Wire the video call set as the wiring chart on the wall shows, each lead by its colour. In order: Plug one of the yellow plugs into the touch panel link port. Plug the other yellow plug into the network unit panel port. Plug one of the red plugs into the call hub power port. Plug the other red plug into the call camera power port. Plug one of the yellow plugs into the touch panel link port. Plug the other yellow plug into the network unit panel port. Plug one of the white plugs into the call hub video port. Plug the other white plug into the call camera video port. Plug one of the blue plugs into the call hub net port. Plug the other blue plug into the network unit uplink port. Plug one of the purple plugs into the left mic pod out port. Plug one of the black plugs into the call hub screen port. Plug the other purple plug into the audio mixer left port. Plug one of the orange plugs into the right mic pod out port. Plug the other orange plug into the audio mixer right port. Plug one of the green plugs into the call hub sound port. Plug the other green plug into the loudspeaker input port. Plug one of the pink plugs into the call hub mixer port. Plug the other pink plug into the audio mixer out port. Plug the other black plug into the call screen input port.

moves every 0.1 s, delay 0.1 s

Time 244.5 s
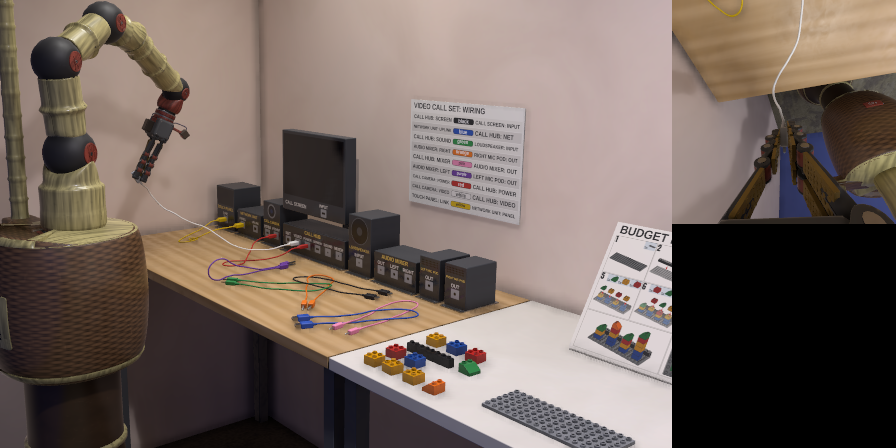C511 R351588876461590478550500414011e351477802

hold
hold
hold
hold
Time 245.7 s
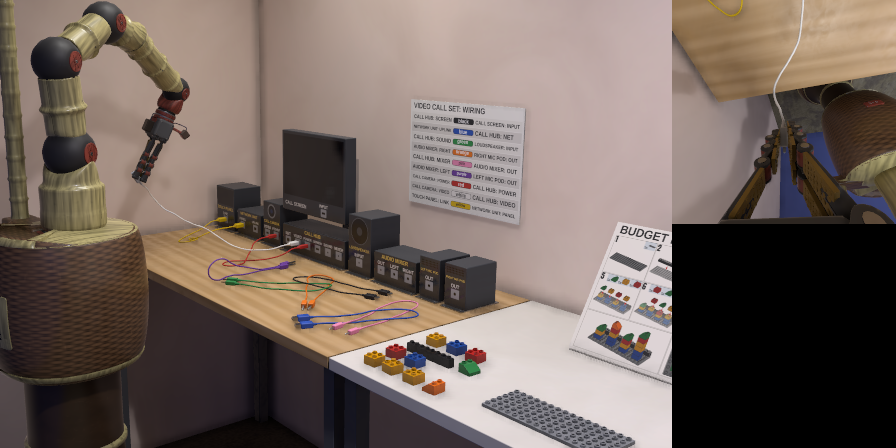C511 R351588876461589478550500413011e351477802

Re499509499
hold
hold
R496497498
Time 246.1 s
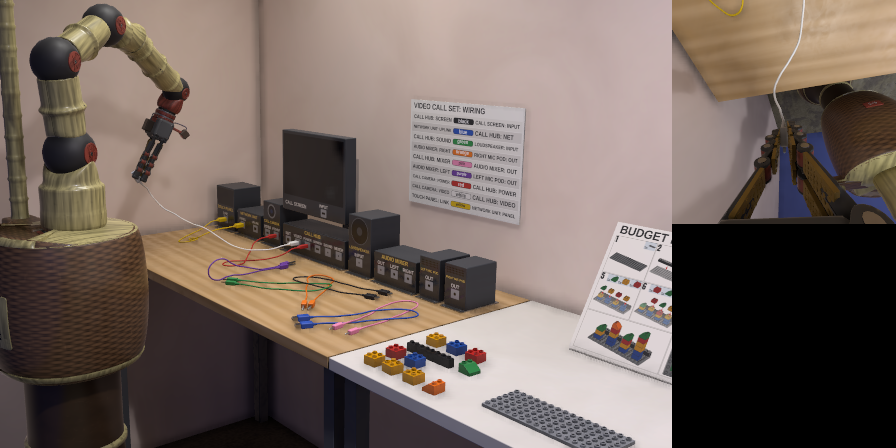C511 R351588876461589478551500414011e350479801

R491496498
R489495498
R489495498
R490494498
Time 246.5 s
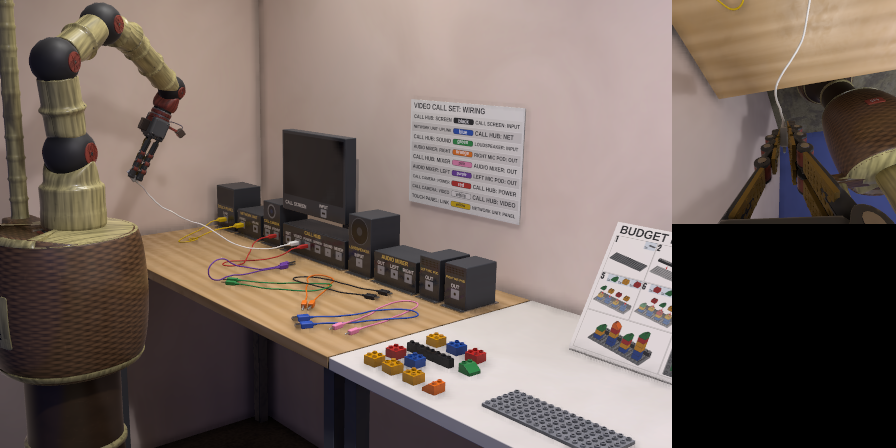C511 R347587876461590478551500414011e349478800

R491495498500500500500
R494496498
hold
hold
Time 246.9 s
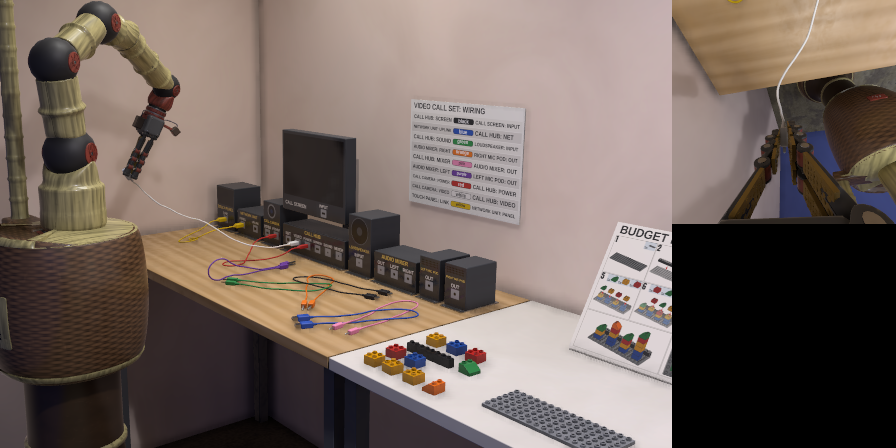C511 R344585875462590478551500414011e348477799

hold
hold
R495497499
R491495498500500499500
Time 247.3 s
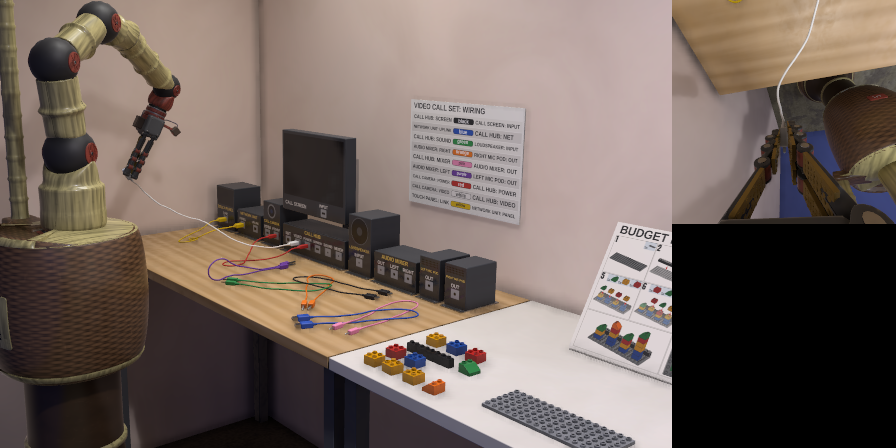C511 R344585876461589478551500414011e348477799

R489494498
R490494498
R494496498
hold
